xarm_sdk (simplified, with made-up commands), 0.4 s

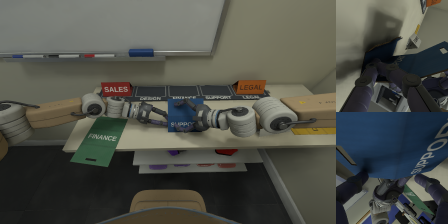R 427 -38 838, 49 70 -51, -72 -1 -70, 70, tips 0 -44 146, 0 43 147. L 432 -15 800, 1 -93 -36, 35 -34 88, 0, tips 0 -17 141, 0 -26 158. Base. Head 0 50. Camera 112 0 1238, 64 0 -77, 0 -100 0
right.set_servo_cartesian([427.1, -37.7, 838.3, -126.3, 30.2, -55.2])
right.set_gripper_position(472)
right.move_thumb(0.0, -44.1, 145.9)
right.move_index(0.0, 42.6, 146.6)
left.set_servo_cartesian([432.3, -15.1, 799.8, 112.5, 18.5, 8.3])
left.set_gripper_position(0)
left.move_thumb(0.0, -17.2, 140.7)
left.move_index(0.0, -26.0, 157.9)
base.move(0.0, 0.0, 0.0)
head.move(-0.1, 50.1)

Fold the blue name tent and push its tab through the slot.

right.set_servo_cartesian([438.1, -37.8, 826.2, -145.9, 32.6, -69.2])
right.set_gripper_position(476)
right.move_thumb(0.0, -44.2, 146.9)
right.move_index(0.0, 42.8, 146.6)
left.set_servo_cartesian([431.9, -15.2, 794.5, 113.2, 18.4, 8.6])
left.set_gripper_position(2)
left.move_thumb(0.0, -43.7, 125.5)
left.move_index(0.0, -12.0, 156.8)
base.move(0.1, 0.0, 0.0)
head.move(-0.2, 50.1)
